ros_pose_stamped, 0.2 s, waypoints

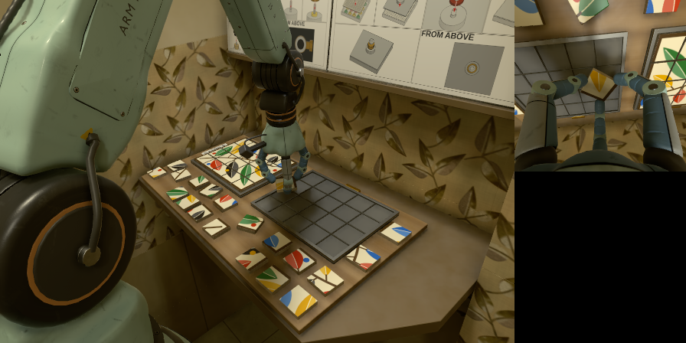R 458 44 877, 8 4 -100, 81 59 9, 46, tips 0 -29 146, 27 15 146, -28 15 146. Base. Camera -103 -288 1294, 70 50 -51, 54 -84 -9
pose: {position: {x: 0.4577, y: 0.0435, z: 0.8773}, orientation: {x: 0.453, y: 0.890, z: 0.035, w: 0.026}}
gripper: {position: 0.0456}
thumb: {thumb_x: 0.0000, thumb_y: -0.0295, thumb_z: 0.1455}
index: {index_x: 0.0273, index_y: 0.0149, index_z: 0.1460}
middle: {middle_x: -0.0279, middle_y: 0.0151, middle_z: 0.1461}
base: {forward: 0.0000, left: 0.0000, turn_left: 0.000}

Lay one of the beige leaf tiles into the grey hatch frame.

pose: {position: {x: 0.5162, y: 0.0332, z: 0.8743}, orientation: {x: 0.295, y: 0.954, z: 0.041, w: 0.047}}
gripper: {position: 0.0307}
thumb: {thumb_x: 0.0000, thumb_y: -0.0193, thumb_z: 0.1423}
index: {index_x: 0.0122, index_y: 0.0073, index_z: 0.1407}
middle: {middle_x: -0.0120, middle_y: 0.0072, middle_z: 0.1403}
